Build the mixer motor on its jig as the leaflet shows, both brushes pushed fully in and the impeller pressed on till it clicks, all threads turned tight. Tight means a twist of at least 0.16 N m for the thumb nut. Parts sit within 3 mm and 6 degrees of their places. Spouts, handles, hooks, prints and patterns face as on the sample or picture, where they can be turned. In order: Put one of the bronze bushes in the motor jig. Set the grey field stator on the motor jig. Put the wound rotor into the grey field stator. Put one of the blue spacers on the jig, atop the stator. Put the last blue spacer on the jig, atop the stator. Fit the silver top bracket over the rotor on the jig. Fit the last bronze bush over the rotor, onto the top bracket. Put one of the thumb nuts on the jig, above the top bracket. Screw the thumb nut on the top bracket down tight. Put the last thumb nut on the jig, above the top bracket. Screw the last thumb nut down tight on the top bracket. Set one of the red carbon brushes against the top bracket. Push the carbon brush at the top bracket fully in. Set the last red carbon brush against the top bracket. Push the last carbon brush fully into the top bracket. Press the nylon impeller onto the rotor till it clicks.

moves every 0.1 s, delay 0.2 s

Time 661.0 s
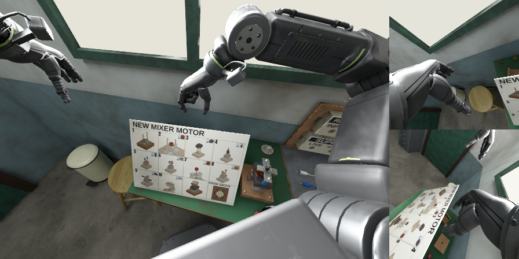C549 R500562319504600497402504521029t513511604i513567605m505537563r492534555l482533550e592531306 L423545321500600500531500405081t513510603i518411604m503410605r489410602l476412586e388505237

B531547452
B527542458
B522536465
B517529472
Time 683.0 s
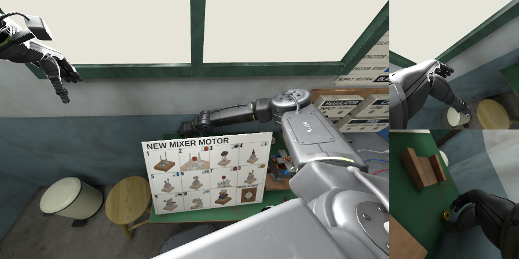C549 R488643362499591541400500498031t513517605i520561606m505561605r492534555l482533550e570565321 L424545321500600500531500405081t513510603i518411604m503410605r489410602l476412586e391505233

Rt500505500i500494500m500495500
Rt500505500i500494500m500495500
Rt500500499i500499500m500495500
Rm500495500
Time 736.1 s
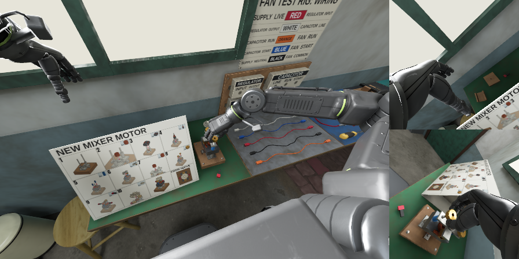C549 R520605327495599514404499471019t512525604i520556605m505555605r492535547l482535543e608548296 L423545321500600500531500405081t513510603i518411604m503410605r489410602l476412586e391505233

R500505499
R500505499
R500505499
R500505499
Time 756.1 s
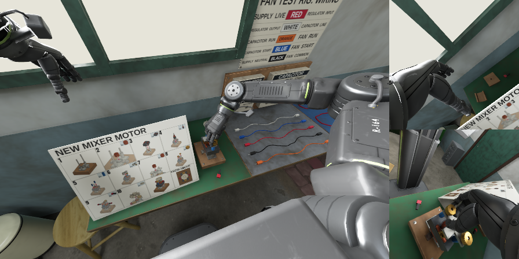C549 R521610329500600500430500429018t514526603i520567605m504546600r492533553l482533548e595546308 L424545321500600499531499405081t513510603i518411604m503410605r489410602l476412586e391505232

Rm501521506r500501503
Ri500497500m502522506l500500501
Rm502524506l500500501
R501499491m503525506
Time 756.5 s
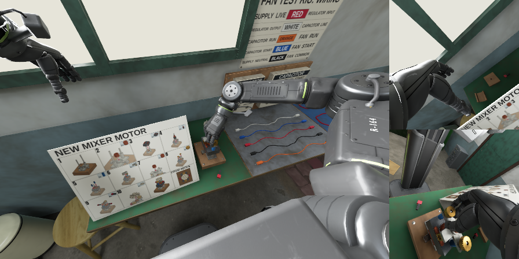C549 R520610328500600500432500427023t512519605i520562605m504546601r492534555l482533549e594546308 L424545320500600500531500405081t513510603i518411604m503410605r489410602l476412586e391505231

R502499490i500497500m503526505
R501499494500499500500i500500499m500501500
R501500496i500501500m499491499
R500500497t500505500i500497500m499497498
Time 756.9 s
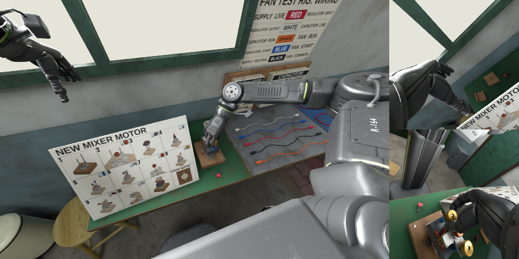C549 R520610327500600500433500426035t512518605i520559606m507573607r492534556l482533550e594546310 L424544321500600500531500405081t513510603i518411604m503410605r489410602l476412586e391505234

Rt500506500m499497499
Ri500495500m499494500
Rt500500499i500495500m500495500
R500499498t500500499i500495500m500495500
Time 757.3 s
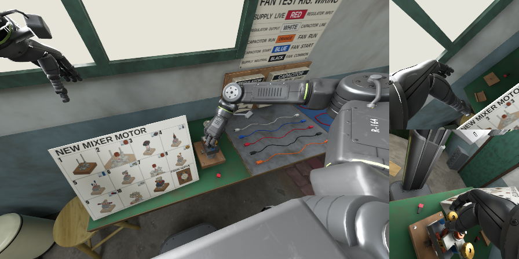C549 R521610326500600500433500426029t512520605i520557605m505566605r492534556l482533550e595546309 L424545321500600500531500405081t513510603i518411604m503410605r489410602l476412586e391505233

Ri500495500m500494500
Ri500495500
Rt501500500i500495500m500494500
Ri500494500m500494500
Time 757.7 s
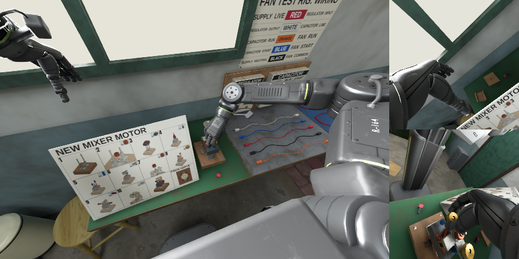C549 R521610325500600500433500426023t512519604i520551605m505558606r492534556l482533550e595546309 L424545321500600500531500405081t513510603i518411604m503410605r489410602l476412586e391505233

Ri500499499m500494499
Rt500502500i499497499m500498499
Rt501512497i498494497m500495497r500500499l500500499
Rt502522494i498489496m499491496r500500497l501500498
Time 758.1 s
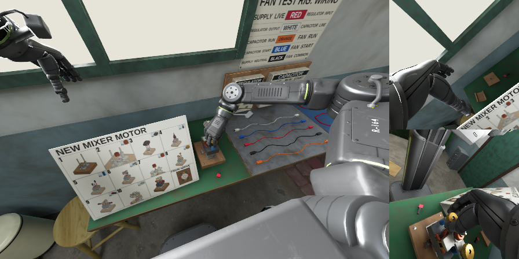C549 R521610325500600500433500426020t513518605i520548606m505553606r492534556l482533550e595546309 L424545321500600500531500405081t513510603i518411604m503410605r489410602l476412586e391505233

Rt501520494
R500499499t501520494i498489496m499490496l501500498
Rt501522493i497489496m500488495r500500498l501500498
Rt501523492m500487494r500500498
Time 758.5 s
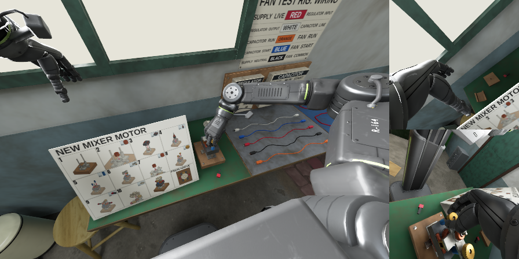C549 R521610325500600500433500426014t513522604i521545605m505553605r492534553l483533547e595546309 L423545321500600500531500405081t513510603i518411604m503410605r489410602l476412586e391505233

Rt501524491i497489495r500500498l500500498
R499499499500502500500t501526490i497487495m499485493r500500498l500500498
R499499499500509500500r500500498e503495497
R499499499500517500500
R499499499500524500500i495492496m500484493r500500498l500501499
R500499499500527500500
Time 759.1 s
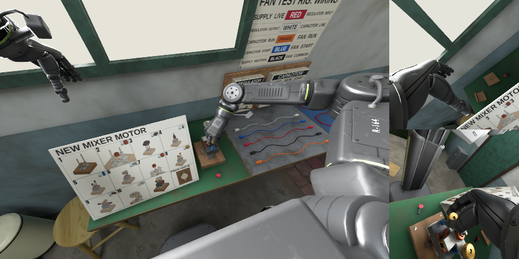C549 R521610325500600499430500429012t513523604i522542605m505553605r492534550l482533545e596545308 L423545321500600500531500405081t513510603i518411604m503410605r489410602l476412586e391505233

R500499500501528500500
R499499500501528500500t506526490m497483492r500501499l500501499
R498499501500528500500
R498499501500528500500t510526491m496481491
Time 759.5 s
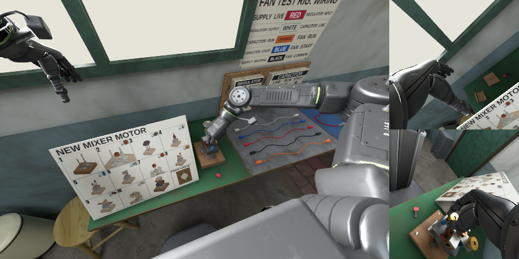C549 R521610325500600500412500452012t508524604i519542604m508554606r492534548l482534544e601546304 L423545321500600500531500405081t513510603i518411604m503410605r489410602l476412586e391505234

R499499502500528500500
R499498502501527500500t512526490i499494497m497480490r499501499l500501499
R499498502501523501500e510506489
R500499502501517501500t513525490
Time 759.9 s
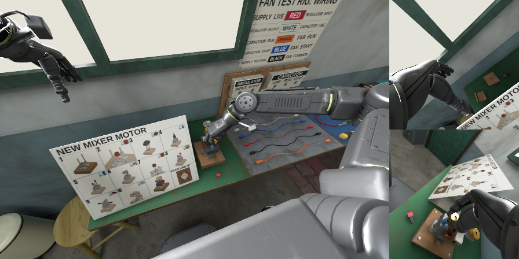C548 R521610325501600499402501481011t507524604i519541604m505555606r492535548l482535543e606547299 L423545322500600500531500405081t513510603i518411604m503410605r489410602l476412586e391506234

R501499502500513501500
R501498501500511500500e506505494
R501498501500511500500t503521492i497491497m506478490r500501500
R501499502501511500500t497514494m505477488
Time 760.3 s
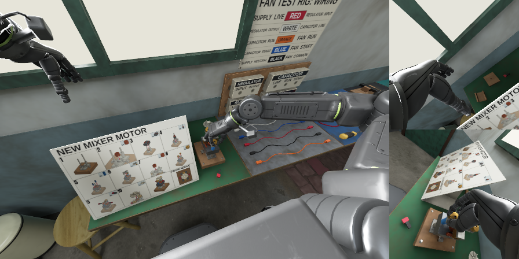C549 R520611325500600499400500500006t516529603i520541604m499554606r491535547l482536542e608549297 L423545321500600500531500405081t513510603i518411604m503410605r489410602l476412586e391506234

R502499502501510500500t496513495i497489496m505483493
R504499502501510500500t495513494i497488494m503482492
R505500502500510500500i497487494
R505500502500510500500t496513494i497486494m499481492
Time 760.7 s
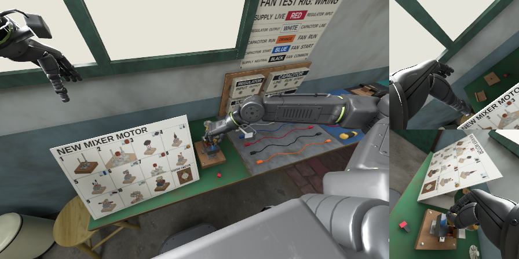C549 R520610325500600500401500511000t520538600i519541605m504552606r491536547l482536542e610549296 L424545321500600500531500405081t513510603i518411604m503410605r489410602l476412586e392505234

R504500501500510500500
R504500501500510500500t495514494i495485493
R505500501500515499500t495516493i495484493m495480491
R505500501500519499500
